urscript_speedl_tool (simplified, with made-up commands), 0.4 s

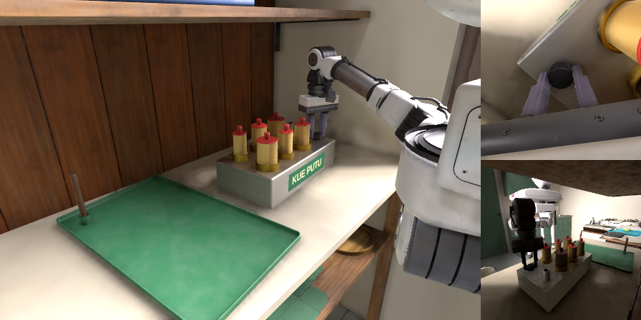R 229 308 914, 0 100 1, -93 0 -37, 31. Base. Camera 420, -1 40 92, 100 3 0

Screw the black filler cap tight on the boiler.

speedl(in_tool([0.001, 0.001, 0.003, 0.01, -0.01, 1.79]), a=5)
rq_move(255)
set_base([0.000, 0.000, 0.000])
